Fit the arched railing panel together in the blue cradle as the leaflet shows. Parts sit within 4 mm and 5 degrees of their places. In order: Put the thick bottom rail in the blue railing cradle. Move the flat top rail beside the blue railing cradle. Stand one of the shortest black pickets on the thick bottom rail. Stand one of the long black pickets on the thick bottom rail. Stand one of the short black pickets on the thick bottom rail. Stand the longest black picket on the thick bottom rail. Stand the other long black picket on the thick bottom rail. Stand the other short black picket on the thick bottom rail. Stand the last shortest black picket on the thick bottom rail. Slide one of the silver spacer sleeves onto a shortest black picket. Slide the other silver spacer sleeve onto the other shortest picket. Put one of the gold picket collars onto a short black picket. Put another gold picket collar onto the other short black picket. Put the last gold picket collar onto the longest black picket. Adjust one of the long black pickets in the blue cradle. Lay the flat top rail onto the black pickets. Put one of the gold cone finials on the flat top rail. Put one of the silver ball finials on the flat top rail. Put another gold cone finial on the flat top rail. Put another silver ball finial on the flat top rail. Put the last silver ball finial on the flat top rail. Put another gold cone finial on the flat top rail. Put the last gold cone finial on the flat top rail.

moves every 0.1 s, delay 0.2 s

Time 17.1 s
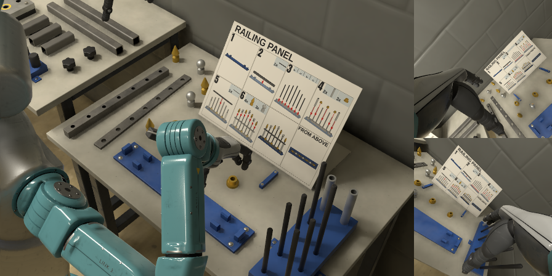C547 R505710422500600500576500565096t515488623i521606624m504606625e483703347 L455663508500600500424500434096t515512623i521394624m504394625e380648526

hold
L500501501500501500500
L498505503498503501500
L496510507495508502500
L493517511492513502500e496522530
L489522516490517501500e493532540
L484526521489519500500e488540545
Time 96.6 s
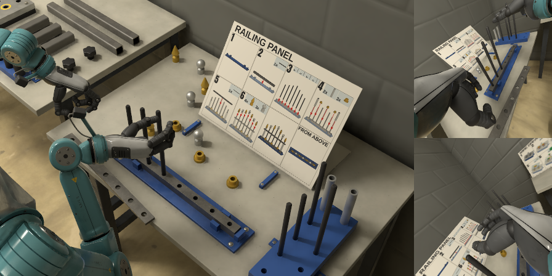C547 R476706460558510581581504441025t515527625i524567625m507566625e448756395 L416736496505597475402500480023t517480607i516426608m506457574e319689519

R537459483500498499500e532479511
R538461480500498499500e536477505
R538463476500497500500e534478500
R539467472500495500500e530481495
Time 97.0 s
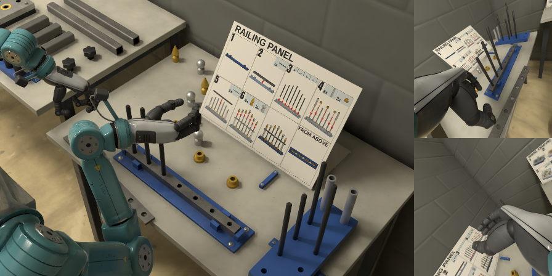C547 R492688454556509582582503443025t515527625i524567625m507566625e461747400 L416736496505597475402500479023t517480607i516426608m506457574e319689519

R539472467500494499500e529486488
R539479462500493499500e527491480
R537486457500492499500e522497472
R535495454500491499500e515504465
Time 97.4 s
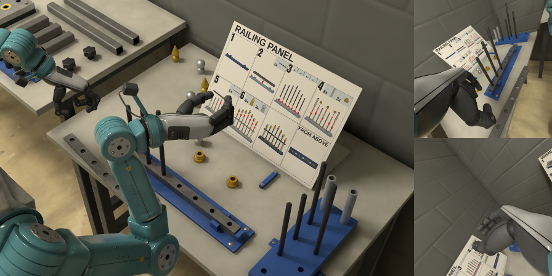C547 R508675441550509586586503450025t515527625i524567625m507566625e473740395 L416736496505597475402500480023t517480607i516426608m506457574e319689519

R535508455500492499500e505514460
R535519459500493499500
R534529464500495499500
R531537470500497499500
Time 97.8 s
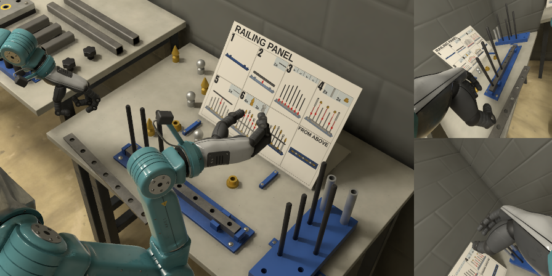C547 R522675423539509592592501461025t515527625i524567625m507566625e476745379 L416736496505597475402500480023t517480607i516426608m506457574e319689519

R528544475
R526548480
R525550484500502500500
R523552487500503500500
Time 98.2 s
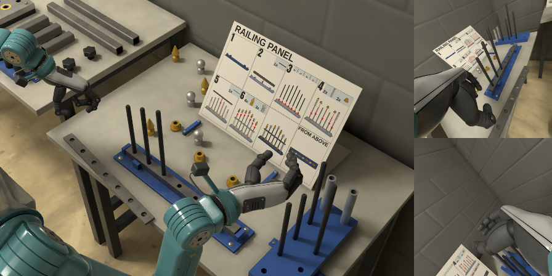C547 R535691411535509593594500465025t515527625i524567625m507566625e464756367 L416736496505597475402500480023t517480607i516426608m506457574e319689519

R521553490500503500500e469514484
R521554491501503500500e474510475
R521553492500503500500e480506478
R521553493500504500500e485504486
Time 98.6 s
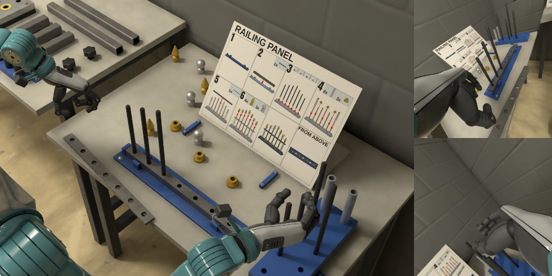C547 R544713406538509592593500462025t515527625i524567625m507566625e451761359 L416736496505597475402500480023t517480607i516426608m506457574e319689519

R522551496e490502493
R521546499500503500500e497501496
R517533503e502499501
R513520508e505499506
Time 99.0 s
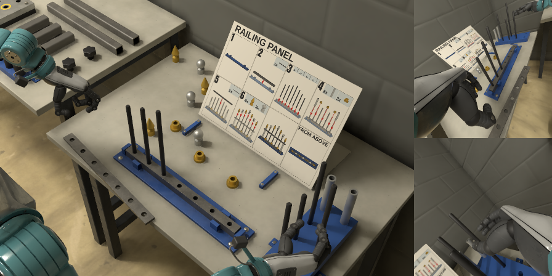C547 R554735403541509591591500459025t515527625i524567625m507566625e447762355 L416736496505597475402500480023t517480607i516426608m506457574e319689519

R511508515500501500500e507499514
R510503519
R509500519
R507499516
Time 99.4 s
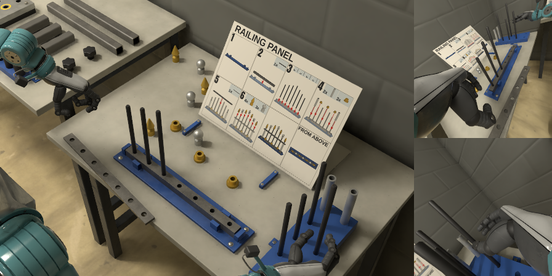C547 R559742407543509590590500457025t515527625i524567625m507566625e450762359 L416736496505597475402500480023t517480607i516426608m506457574e319689519

R504500509
hold
hold
Rt500502500m500499500
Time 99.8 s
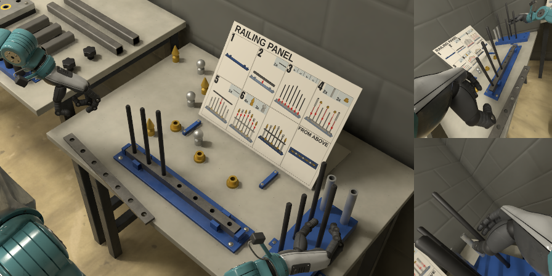C547 R562742412543509590590500457025t515527625i524567625m507566625e452761363 L416736496505597475402500480023t517480606i516426608m506457574e319689519

Rt500506500i500496500m500495500
hold
Rt500505500i500495500m500495500
Rt500505500i500495500m500495500
Rt500505500i500495500m500495500
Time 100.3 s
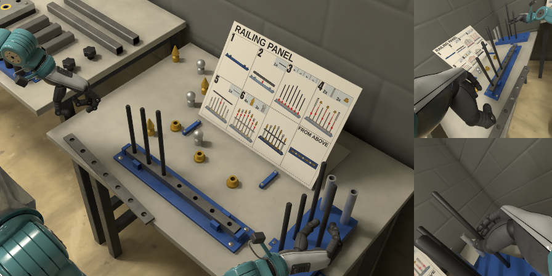C547 R562742412543509590590500457016t515532625i524563625m507562625e452761363 L416736496505597475402500480023t517480607i516426608m506457574e319689519

Rt500505500i500495500m500494500
Rt500500499i500495500m499500499
Rt501508497i499498499m499496498
Rt502518494i498495497m499493496
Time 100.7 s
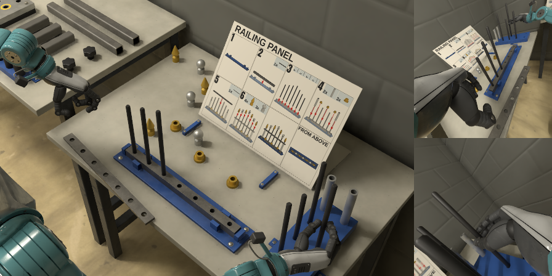C547 R562742412543509590590500457009t515534625i524558626m507558626e452761363 L416736496505597475402500480023t517480607i516426608m506457574e319689519

Rt503526490i498491496m499489495
Ri498490496m499488494
Ri498489496
Rt502523491
